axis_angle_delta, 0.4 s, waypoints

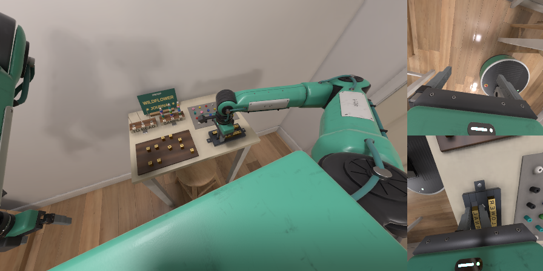R 437 -264 34, -1 -1 -100, 100 -7 -1, 20. L 344 420 33, 0 0 -100, 0 -100 0, 110. Base. Head -24 53. Camera 122 -32 560, 54 -25 -80, -41 -91 0

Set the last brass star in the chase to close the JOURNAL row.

right position: 0.0 0.0 2.0; rotation: 0.03 -0.65 -0.76 0.4
left position: 0.0 0.0 0.0; rotation: -0.64 -0.77 -0.06 0.1
base: 0.0 0.0 0.0
head: 0.7 0.0
